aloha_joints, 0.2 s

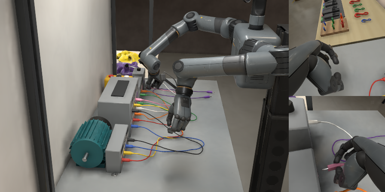R joints 81 58 -105 82 -101 81 2, 552 -305 39, 38 -6 -92, -62 -76 -20, 0, tips 12 35 108, 24 54 110, 6 45 63, -14 44 56. L joints 106 121 -116 123 -115 82 -41, 410 470 203, 37 -5 -93, 29 -94 17, 10, tips 17 -28 108, 26 -65 109, 6 -44 75, -13 -41 67. Torso joints 727. Base. Camera 388 1640 847, 9 -91 -40, -99 -11 1
[1.858, 2.119, -2.033, 2.147, -2.010, 1.438, -0.722, 0.10, 0.017, -0.028, 0.108, 0.026, -0.065, 0.109, 0.006, -0.044, 0.075, -0.013, -0.041, 0.067, 1.410, 1.009, -1.830, 1.431, -1.765, 1.406, 0.031, 0.00, 0.012, 0.035, 0.108, 0.024, 0.054, 0.110, 0.006, 0.045, 0.063, -0.014, 0.044, 0.056, 0.727, 0.000, 0.000, 0.000]

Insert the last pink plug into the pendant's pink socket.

[1.858, 2.118, -2.033, 2.146, -2.010, 1.438, -0.722, 0.11, 0.017, -0.027, 0.108, 0.025, -0.065, 0.109, 0.006, -0.043, 0.075, -0.013, -0.041, 0.067, 1.413, 1.011, -1.832, 1.438, -1.793, 1.380, 0.023, 0.00, 0.019, 0.048, 0.102, 0.023, 0.041, 0.101, 0.006, 0.045, 0.063, -0.014, 0.043, 0.056, 0.727, 0.000, 0.000, 0.000]
